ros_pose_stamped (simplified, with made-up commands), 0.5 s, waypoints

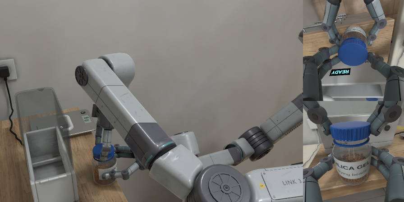R 729 293 44, 81 58 -13, 58 -81 1, 60, tips 0 -41 145, 12 36 147, -12 36 146. L 730 299 106, 19 6 -98, -52 85 -5, 51, tips 0 34 145, 12 -35 146, -12 -33 146. Camera 344 934 613, 32 -84 -44, -93 -36 0
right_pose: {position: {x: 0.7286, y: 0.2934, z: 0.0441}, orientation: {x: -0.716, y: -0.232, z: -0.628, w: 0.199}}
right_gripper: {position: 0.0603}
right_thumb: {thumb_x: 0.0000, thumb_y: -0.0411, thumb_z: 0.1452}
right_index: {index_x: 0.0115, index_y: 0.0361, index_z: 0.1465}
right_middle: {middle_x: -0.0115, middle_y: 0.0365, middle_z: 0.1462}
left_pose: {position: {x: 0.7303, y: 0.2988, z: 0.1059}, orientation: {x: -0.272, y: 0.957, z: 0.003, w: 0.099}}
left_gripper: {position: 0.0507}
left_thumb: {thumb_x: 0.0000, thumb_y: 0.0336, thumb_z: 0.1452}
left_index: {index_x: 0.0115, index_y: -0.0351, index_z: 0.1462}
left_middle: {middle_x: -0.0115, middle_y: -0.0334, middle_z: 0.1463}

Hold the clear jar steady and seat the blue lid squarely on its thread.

right_pose: {position: {x: 0.7281, y: 0.2940, z: 0.0441}, orientation: {x: -0.716, y: -0.232, z: -0.628, w: 0.200}}
right_gripper: {position: 0.0454}
right_thumb: {thumb_x: 0.0000, thumb_y: -0.0136, thumb_z: 0.1392}
right_index: {index_x: 0.0115, index_y: 0.0153, index_z: 0.1425}
right_middle: {middle_x: -0.0115, middle_y: 0.0158, middle_z: 0.1423}
left_pose: {position: {x: 0.7301, y: 0.2991, z: 0.1059}, orientation: {x: -0.273, y: 0.957, z: 0.003, w: 0.097}}
left_gripper: {position: 0.0360}
left_thumb: {thumb_x: 0.0000, thumb_y: 0.0288, thumb_z: 0.1444}
left_index: {index_x: 0.0115, index_y: -0.0301, index_z: 0.1456}
left_middle: {middle_x: -0.0115, middle_y: -0.0292, middle_z: 0.1456}
